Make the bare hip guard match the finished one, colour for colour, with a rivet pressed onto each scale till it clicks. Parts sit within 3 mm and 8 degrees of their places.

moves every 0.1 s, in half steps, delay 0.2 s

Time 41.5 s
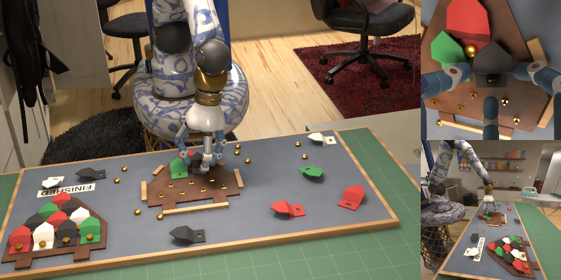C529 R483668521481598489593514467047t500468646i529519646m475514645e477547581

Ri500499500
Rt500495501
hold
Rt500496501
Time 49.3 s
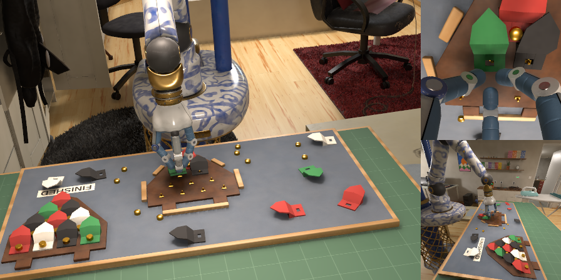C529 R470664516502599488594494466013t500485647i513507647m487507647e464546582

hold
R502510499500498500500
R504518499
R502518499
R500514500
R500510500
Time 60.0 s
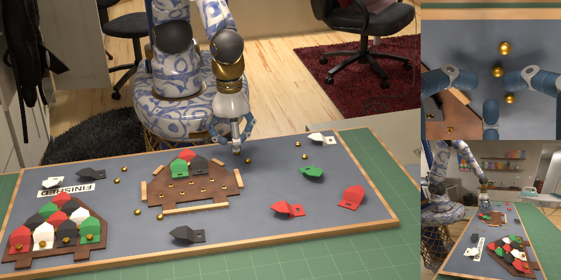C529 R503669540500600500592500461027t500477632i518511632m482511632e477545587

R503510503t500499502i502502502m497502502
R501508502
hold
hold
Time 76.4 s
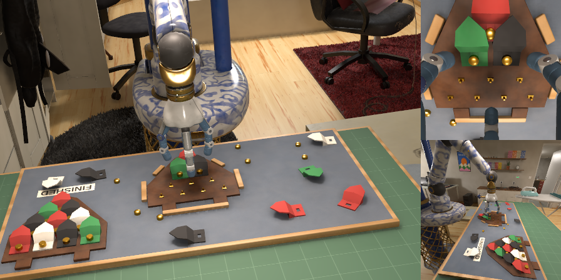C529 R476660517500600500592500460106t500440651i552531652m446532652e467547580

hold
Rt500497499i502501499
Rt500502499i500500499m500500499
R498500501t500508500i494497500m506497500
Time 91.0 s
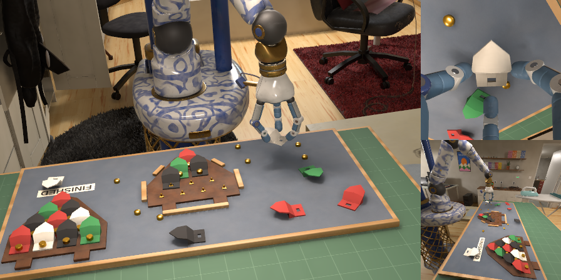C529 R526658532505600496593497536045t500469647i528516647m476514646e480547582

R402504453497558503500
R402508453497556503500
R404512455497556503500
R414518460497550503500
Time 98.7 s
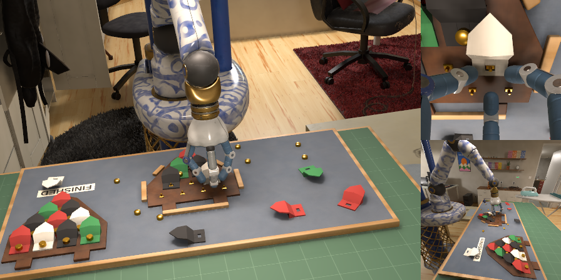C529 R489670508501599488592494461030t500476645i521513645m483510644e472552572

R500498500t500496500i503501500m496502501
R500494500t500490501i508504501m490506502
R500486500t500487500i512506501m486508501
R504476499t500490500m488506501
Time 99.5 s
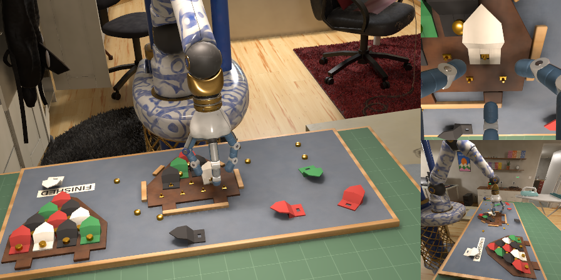C529 R493664506501599487590494457061t500461646i533519646m467519646e474550575

R605490466493532504500
R606494464493532504500
R608496463492532503500
R609498465492532503500
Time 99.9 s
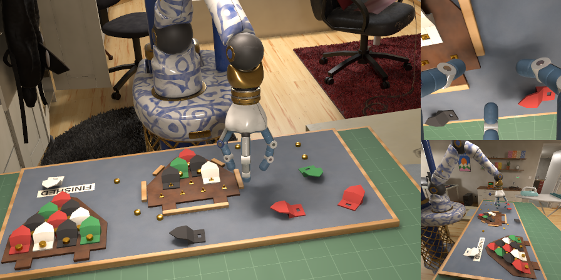C529 R511661500495599484580495441062t500461647i534519646m466520646e484553572

R607500466490532501500
R606504464488532502500
R606506464488532502500
R604510464490532501500
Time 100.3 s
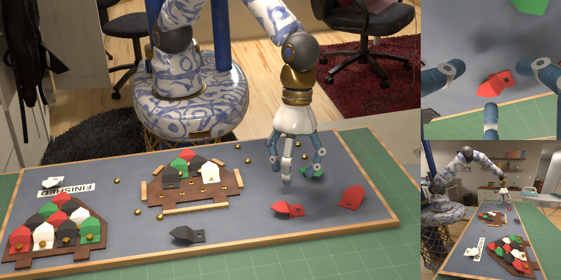C529 R534660493489597481564492423062t500461647i534519646m466520646e499563568

R595514468489528499500
R578518473489522499500
R553518482491516499500
R530518488496510499500
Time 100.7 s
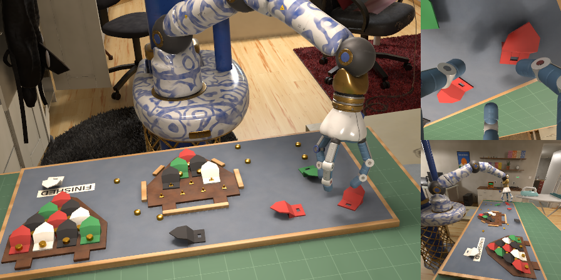C529 R554662486483596477546488412062t500461647i534519646m466520646e515582563

R511510494
hold
hold
hold
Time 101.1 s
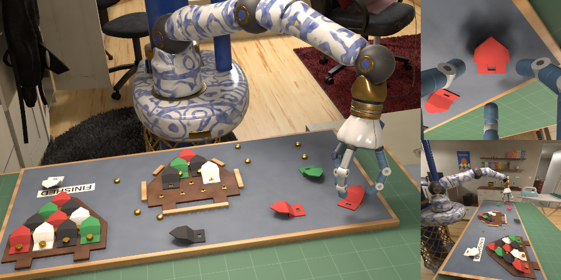C529 R560665484481595476540485410062t500461647i534519646m466520646e521594561

R501514496497498499500t500503500i498499500m502499500
R500526494t500505500i496498500m504497500
R499524496t500505500
R497512499t500505500i496498500m504498500
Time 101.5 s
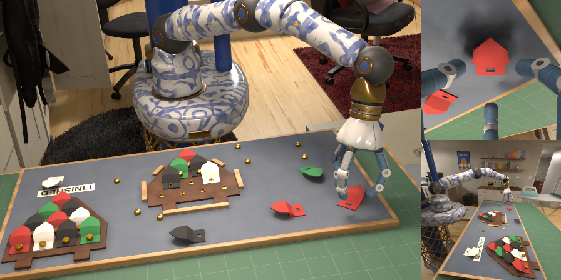C529 R560668483482595475541484410058t500464647i532518646m468519646e521594561

R498504501i496498500m504498500
Rt500508498i490494497m510494497
Rt500517494i479487491m521488491
Rt500520492i477486489m523487489
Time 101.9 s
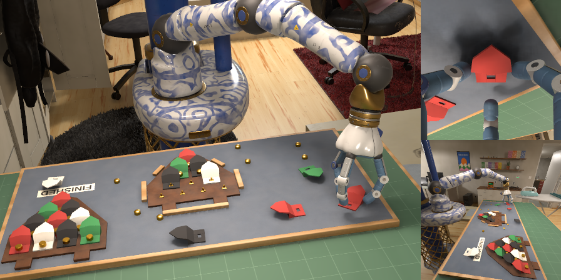C529 R560670483482595475541484410046t500469646i527516646m474515646e521594561

R500498500t500513495i487488494m510495496
R500488500t500509498i496486498m497502503
R498478501t500506499i502486499m490506506
R489464504502496499500t500505499i503488499m489506505
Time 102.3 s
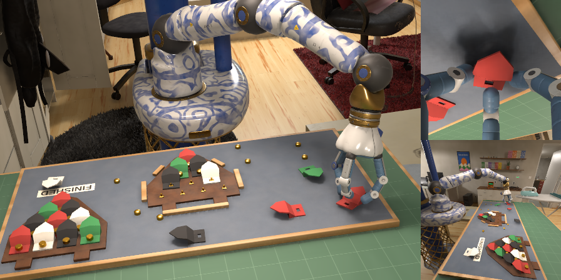C529 R560669483482595475541484410029t500471646i520520645m491506639e521594561

R473458507504492499500t500504499i501492499m491505503
R444460517506486500500t500503499i499495499m493503502
R419470528511480501500i498497500m495502502
R403480533513476500500t500502500i498497500m496502502
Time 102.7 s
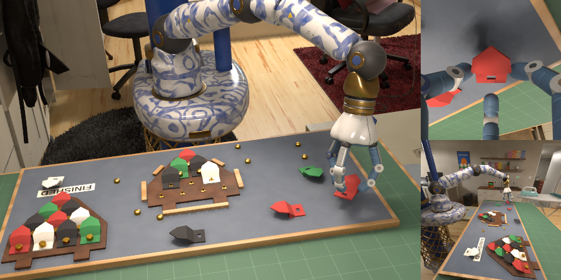C529 R554661484484596476546486412041t500470647i527516646m479512644e516583563

R401486532513476500500i498498500
R400490534513474500500i498498499
R400492534515474499500t500502499m499501500
R399494532514474497500i499498499m499501500
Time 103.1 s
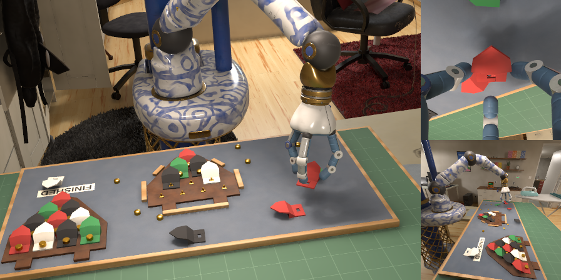C529 R536659490487597480559491420044t500469647i528516647m476514646e505569566

R397498531512474498500t500501499
R397498533512474498500
R400500534512474498500t500501500
R399502532512474498500t500503499i497497499m501499499
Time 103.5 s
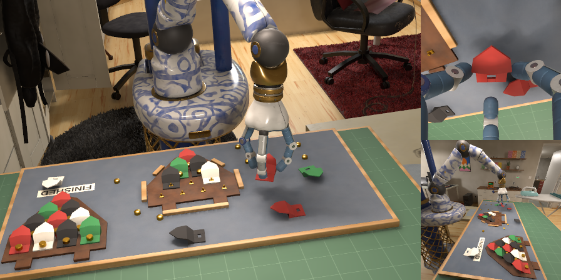C529 R512658499493599487575497434046t500469646i528516647m475515646e487556571

R399504532511474496500t500504499i495496499m503498499
R401506532511474496500
R403510531511476496500
R416514527509478497500i497497499m500501500
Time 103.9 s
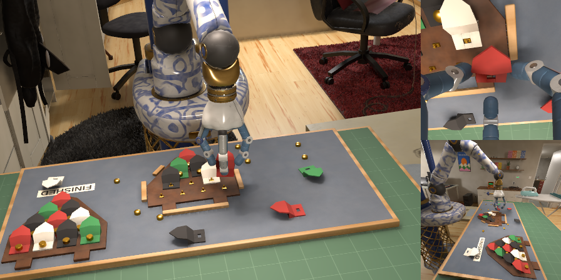C529 R491659506498600494586499450043t500469646i527516647m477513645e474551574

R431520521508482497500t500502499i498497499m499501500
R462522513504490499500t500502500i499497500m498501501
R487522505
R498516501t500502500m498501501
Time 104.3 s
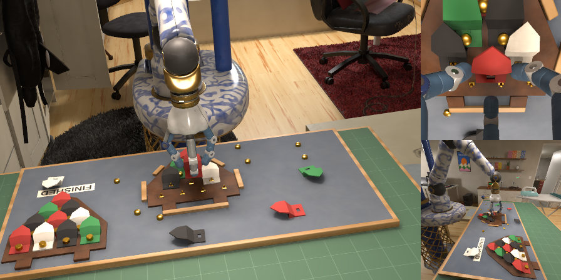C529 R478662510500600498592499461043t500469646i527517647m477514645e468550575

R500506500i499498499
Rt500501500
hold
R500500500
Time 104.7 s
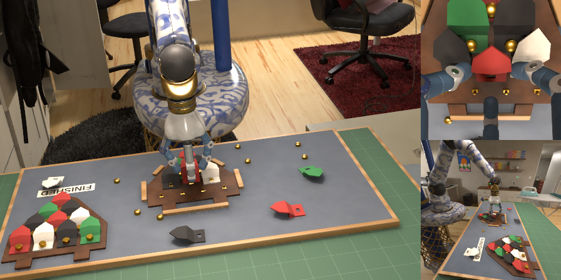C529 R477665510500600499592499461045t500469647i528516647m475515646e467551573

R500506500499502498500
R498512501497502499500
R498512501497502499500
R500508500
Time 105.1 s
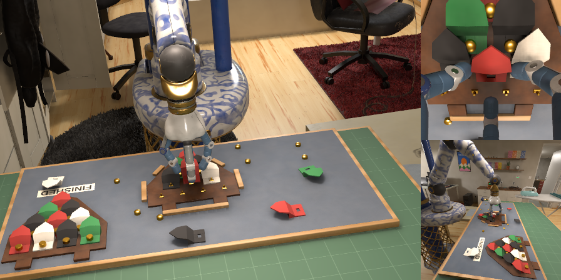C529 R477666510501600498592498460046t500469647i528516647m475515646e467551573

R500504500
R500502500
hold
hold
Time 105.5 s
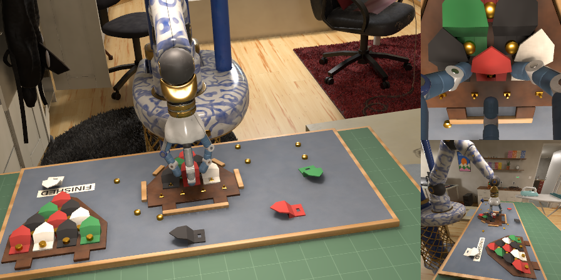C529 R477667510501600497592498460046t500469647i528516647m475515646e467551573

R500502500496500501500
R500502500494500502500
hold
R500502500497500499500
hold
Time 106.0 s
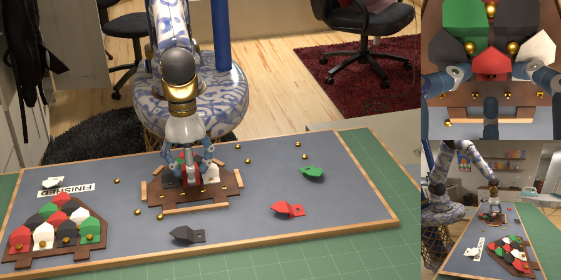C529 R477667510500600495592498460046t500469647i528516647m475515646e467551573

hold
Ri499499500
hold
Rt500499500i501500500
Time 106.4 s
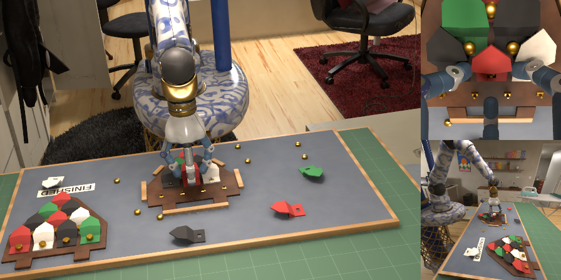C529 R477667510501600494592497460046t500469647i528516647m475515646e467551574

Ri501501500m499501500
Rt500498500i502501500m498501500
Rt500497500i502501500m497502500
Rt500496500i503501500m497502500
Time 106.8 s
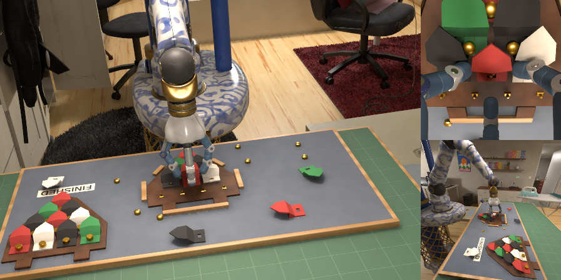C529 R477667510501600494592497460048t500468647i530517647m474515647e467551574

Ri502501500
Rt500497500
Rt500497500
hold
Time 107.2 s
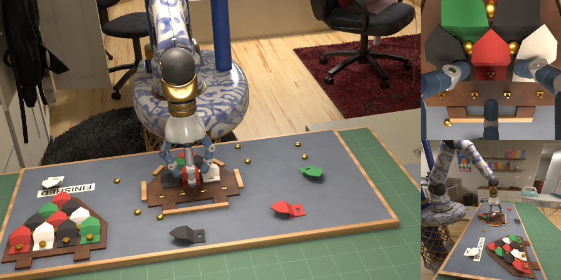C529 R477667510501600494592497460053t500466647i532518647m471517647e467551574

hold
Rt500497501
hold
hold
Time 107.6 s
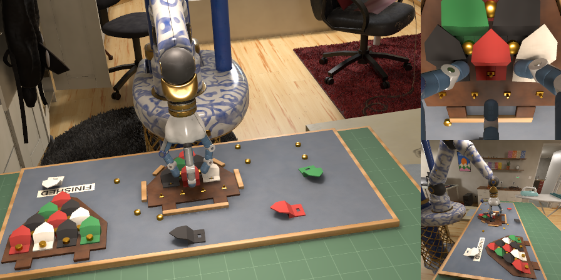C529 R477667510501600494592497460054t500465646i532518647m471517647e467551574

R498498501t500492501i503502500m496502500
R498494501i502501500
R500488500t500492500m496502500
R500486500501500502500t500494500
R501478496503500501500t500498500
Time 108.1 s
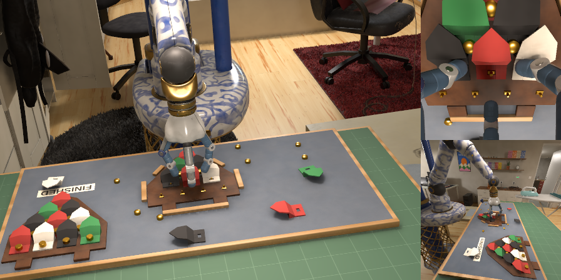C529 R477666510501600494592497460061t500460647i534519647m468519647e467550574

R501472491506500500500t500503500
R502476489508498499500t500504500
R502486489508498499500
Rt500502500
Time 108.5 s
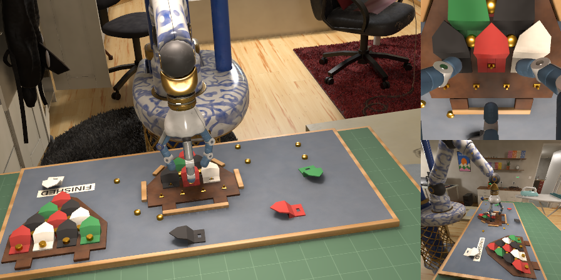C529 R477662509500600497592499460063t500458647i534519647m466520647e467550574

R499498498
hold
hold
hold
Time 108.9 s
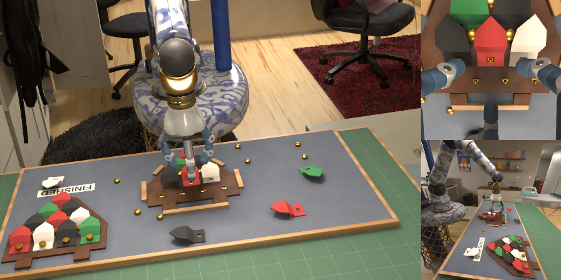C529 R477660508500600500592500461062t500461647i534519647m466520647e467551573

Rt500494502i506503502m494503502
Rt500480503i518510503m483510503
Rt500467502i529517502m471517502
Rt500468499i530518498m470518498
Rt500477496i521512496m479512496
Ri510506497
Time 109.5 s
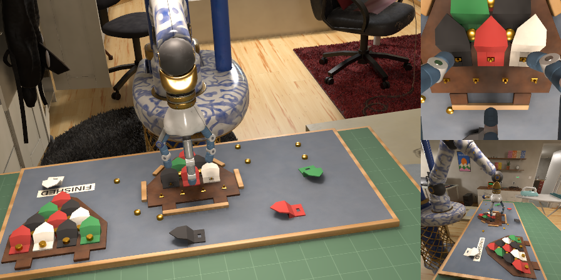C529 R477660508500600500592500461113t500434650i556532650m444532650e467551573

hold
hold
hold
R501500502t500506500i498499500m503498500
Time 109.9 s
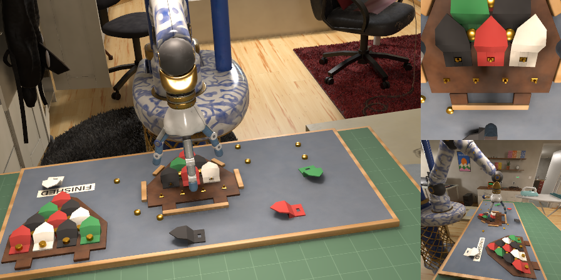C529 R477660508500600500592500461142t500418647i571541647m430541646e467551573

R503500503t500513500i493496500m508495500
R508500504t500512500i490494500m511494500
R510500505t500509500i491495500m510494500
R513500508t500506500i491495499m510494500
